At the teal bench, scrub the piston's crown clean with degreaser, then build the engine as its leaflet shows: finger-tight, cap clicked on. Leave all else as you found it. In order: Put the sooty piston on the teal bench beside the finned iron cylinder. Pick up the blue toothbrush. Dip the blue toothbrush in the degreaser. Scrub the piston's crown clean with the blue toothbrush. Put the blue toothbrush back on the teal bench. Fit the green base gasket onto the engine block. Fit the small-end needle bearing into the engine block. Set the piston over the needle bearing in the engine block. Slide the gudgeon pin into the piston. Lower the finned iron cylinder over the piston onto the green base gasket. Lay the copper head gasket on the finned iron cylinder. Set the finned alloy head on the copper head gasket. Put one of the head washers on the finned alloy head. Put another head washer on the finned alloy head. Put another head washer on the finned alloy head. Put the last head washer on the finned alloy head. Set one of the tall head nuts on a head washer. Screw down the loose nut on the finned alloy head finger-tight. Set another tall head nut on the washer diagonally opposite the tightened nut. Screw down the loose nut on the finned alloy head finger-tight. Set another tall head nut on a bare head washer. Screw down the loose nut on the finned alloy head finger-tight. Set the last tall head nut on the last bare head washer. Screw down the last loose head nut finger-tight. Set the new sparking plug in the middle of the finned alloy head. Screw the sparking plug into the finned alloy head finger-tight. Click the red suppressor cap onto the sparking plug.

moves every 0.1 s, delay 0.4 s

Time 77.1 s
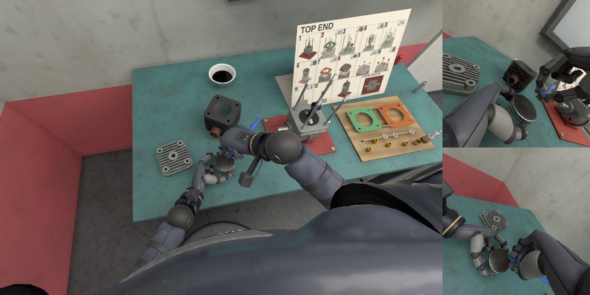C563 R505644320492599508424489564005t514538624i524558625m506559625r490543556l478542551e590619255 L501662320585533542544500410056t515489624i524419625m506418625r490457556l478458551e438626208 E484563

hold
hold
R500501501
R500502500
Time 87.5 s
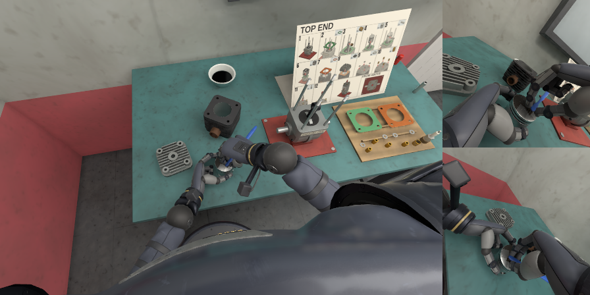C563 R503651316491599506423489563005t514538624i524557625m506559625r490543556l478542551e589619251 L500662319585533542544500410056t514490624i524419626m506419625r490457556l478458551e438626208 E484563

R513502515
R504502505
R485502482
R494501492
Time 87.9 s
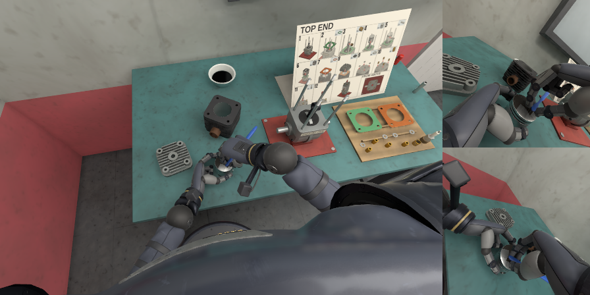C563 R503651316491599507423489563005t514538624i524557625m506559625r490543556l478542551e589619251 L500662319585533542544500410056t514490624i524419626m506419625r490457556l478458551e438626208 E484563

R513501516e510496510
R504502506
R486502482
R495501492
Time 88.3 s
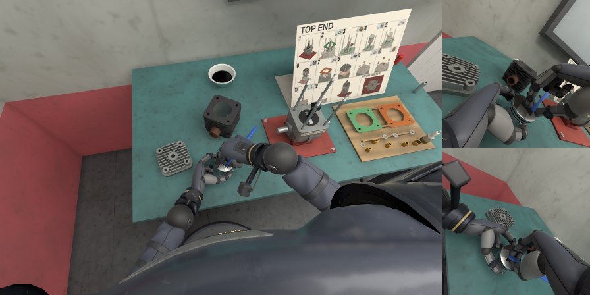C563 R503651316491599506423489563005t514538624i524557625m506559625r490543556l478542551e589619251 L500662319585533542544500410056t514490624i524419626m506418625r490457556l478458551e438626208 E484563

R513501515
R504502506
R485502483
R494501493
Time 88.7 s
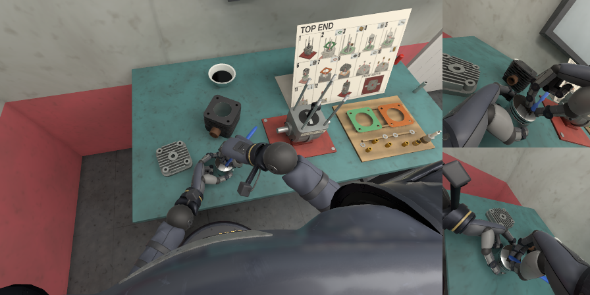C563 R503651316491599506423489563005t515538624i524558625m506559625r490543556l478542551e589619251 L500662319585533542544500410056t514490624i524419626m506418625r490457556l478458551e438626208 E484563

R513501515
R504502505
R486502482
R495501492
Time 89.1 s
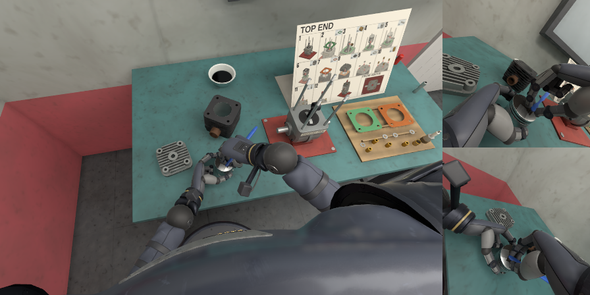C563 R503651316491599506423489563005t515538624i524558625m506559625r490543556l478542551e589619251 L500662319585533542544500410056t514490624i524419626m506418625r490457556l478458551e438626208 E484563

R513502515t504519493i497489496
R504502506
R485501482
R493501492
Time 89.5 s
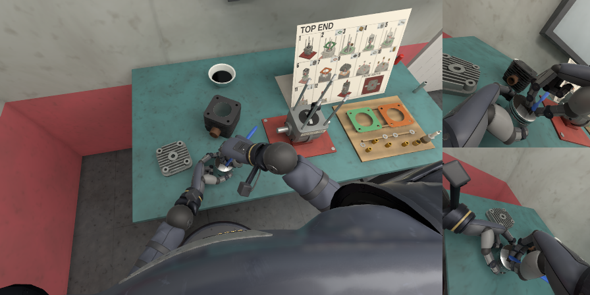C563 R503651316491599506423489563005t514538624i524558625m506559625r490543556l478542551e589619251 L500662319585533542544500410056t514490624i524419626m506418625r490457556l478458551e438626208 E484563

R512502515
R504502507
R487501487499500499500
R495501497
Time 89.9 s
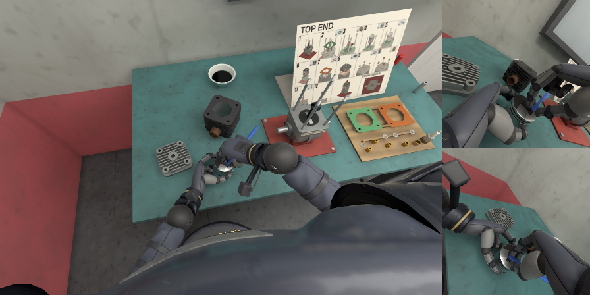C563 R503651316491599506423489563005t514538624i523558625m506559625r490543556l478542551e589619251 L500662319585533542544500410056t514490624i524419626m506418625r490457556l478458551e438626208 E484563

R511501518499500498500
R503502508
R487501487498500499500e484508491
R495501496
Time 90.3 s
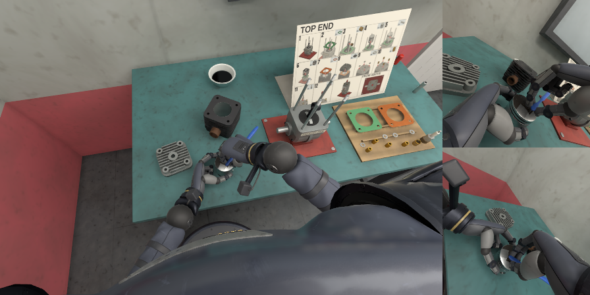C563 R503651316492600506423490563005t514537624i523558625m506559625r490543556l478542551e589619253 L500662319585533542544500410056t514490624i524419626m506418625r490457556l478458551e438626208 E484563

R513501520499500498500
R517501525
R509501511
hold
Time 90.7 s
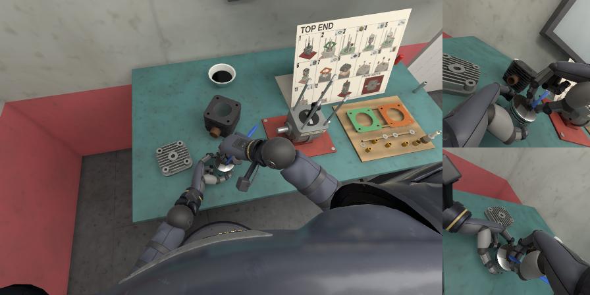C563 R503651318494600504423493563005t514537624i523558625m506558625r490543556l478542551e588620255 L500662319585533542544500410056t514490624i524419626m506418625r490457556l478458551e438626208 E484563

hold
R485501484
R477502475499500499500
R494501495
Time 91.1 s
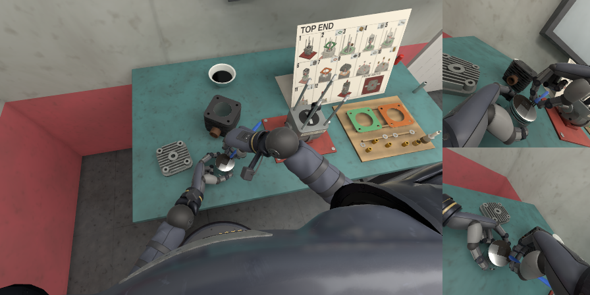C563 R508651324495600503423495563006t515537624i523558625m506559625r490543556l478542551e591618260 L501662319585533542544500410056t514490624i524419626m506418626r490457556l478458551e438626208 E484563

R514503518
R504503506
R485502482
R495501492
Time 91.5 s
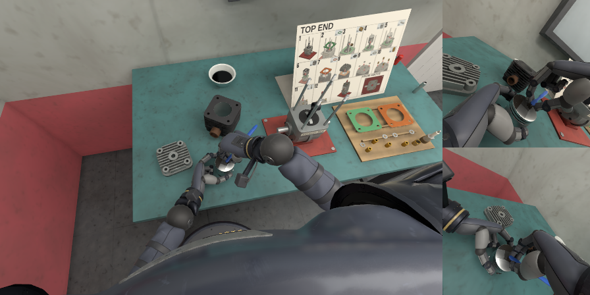C563 R504651319496600503423495563005t514537624i523557625m506558625r490543556l478542551e587620257 L501662319585533542544500410056t514490624i524419626m506418626r490457556l478458551e438626208 E484563

R514502516
R505503507
R486502483
R494501492
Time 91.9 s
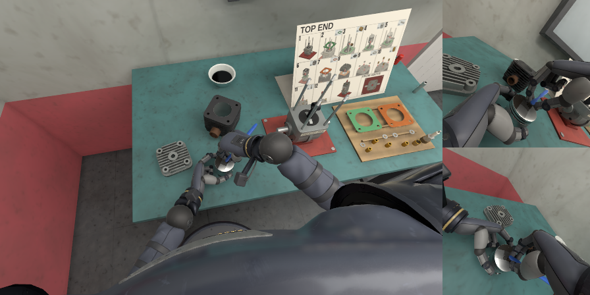C563 R503651319496600503423495563005t514537624i523557625m506558625r490543556l478542551e587620257 L500662319585533542544500410056t514490624i524419626m506419625r490457556l478458551e438626208 E484563

R513502516
R505503507
R487502483
R495501492
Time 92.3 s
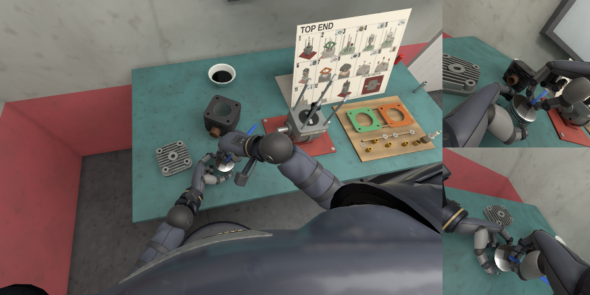C563 R503651319496600503423495563005t514537624i523557625m506558625r490543556l478542551e587620257 L500662319585533542544500410056t514490624i524419626m506419625r490457556l478458551e438626208 E484563

R513502515
R504503506
R486502483t502520493m500492497e486507486
R494501491e493504493
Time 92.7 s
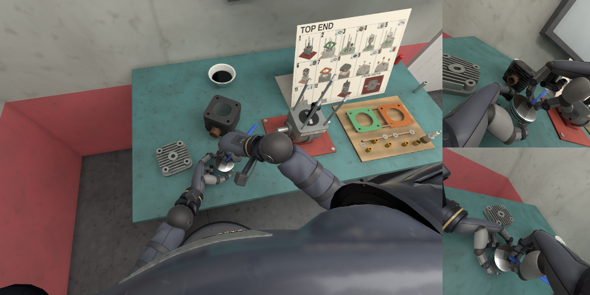C563 R503651319496600503423495563005t514537624i523557625m506558625r490543556l478542551e587620258 L500662319585533542544500410056t514490624i524419626m506419625r490457556l478458551e438626208 E484563

R511502513
R503503505499500499500 Lt504467493
R484502484499500499500
R489501491498500498500
